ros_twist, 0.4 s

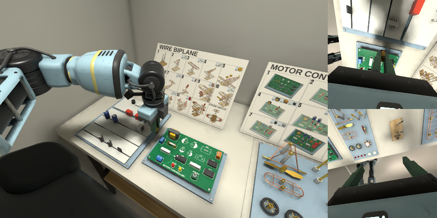R 413 -384 323, 0 0 -100, 0 -100 0, 110. L 469 262 76, 0 0 -100, 100 1 0, 9. Base. Head 31 41. Camera 174 44 488, 64 39 -66, 52 -85 0

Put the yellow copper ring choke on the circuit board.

right_twist: {linear: {x: 0.000, y: 0.000, z: 0.000}, angular: {x: 0.00, y: 0.00, z: 0.00}}
right_gripper: {position: 0.110}
left_twist: {linear: {x: 0.011, y: -0.239, z: 0.000}, angular: {x: 0.00, y: 0.00, z: 0.00}}
left_gripper: {position: 0.006}
cmd_vel: {linear: {x: 0.000, y: 0.000}, angular: {z: 0.000}}
head: {pan: 0.00, tilt: 0.00}
